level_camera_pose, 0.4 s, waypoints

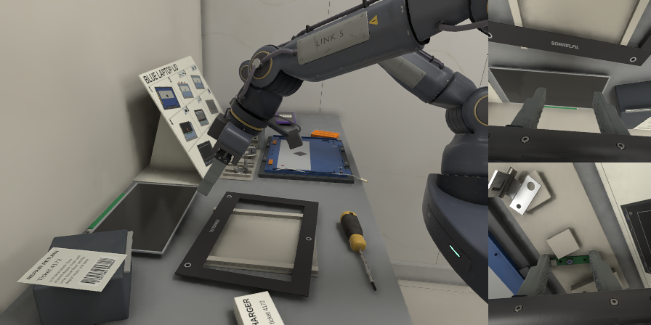R 29 381 1105, 0 100 0, -85 0 52, 50. L -59 278 608, -49 87 8, -14 1 -99, 60. Base. Camera 396, 0 37 93, 100 -1 0
R507595526500600500415500552050 L485569402451587508486501401060 B500500500

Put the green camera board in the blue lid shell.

R507594526500600500415500552041 L485569402450587508486501401060
